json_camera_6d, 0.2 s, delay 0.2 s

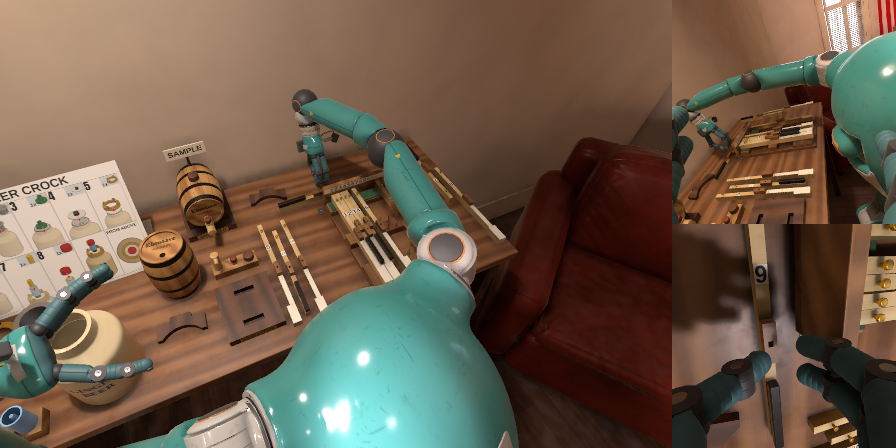R -53 -137 1199, 14 85 51, 40 43 -81, 17, tips 0 -18 146, 12 17 147, -12 16 146. L -304 133 549, 82 -39 43, 52 82 -25, 126, tips 0 75 145, 12 -74 147, -12 -74 147. Base. Camera 893, 0 -66 -75
{"right": {"position": [-0.053, -0.137, 1.199], "rotation": [0.905, -0.321, 0.279, 0.402, 0.426, -0.811], "gripper": 0.017, "thumb": [0.000, -0.018, 0.146], "index": [0.012, 0.017, 0.147], "middle": [-0.012, 0.016, 0.146]}, "left": {"position": [-0.304, 0.133, 0.549], "rotation": [0.254, -0.426, -0.868, 0.521, 0.817, -0.248], "gripper": 0.126, "thumb": [0.000, 0.075, 0.145], "index": [0.012, -0.074, 0.147], "middle": [-0.012, -0.074, 0.147]}, "base": [0.000, 0.000, 0.000]}

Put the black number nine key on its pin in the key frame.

{"right": {"position": [-0.053, -0.129, 1.210], "rotation": [0.905, -0.320, 0.279, 0.401, 0.428, -0.810], "gripper": 0.017, "thumb": [0.000, -0.017, 0.146], "index": [0.012, 0.016, 0.147], "middle": [-0.012, 0.016, 0.146]}, "left": {"position": [-0.304, 0.134, 0.548], "rotation": [0.253, -0.426, -0.869, 0.521, 0.817, -0.248], "gripper": 0.126, "thumb": [0.000, 0.075, 0.145], "index": [0.012, -0.074, 0.147], "middle": [-0.012, -0.074, 0.147]}, "base": [0.000, 0.000, 0.000]}
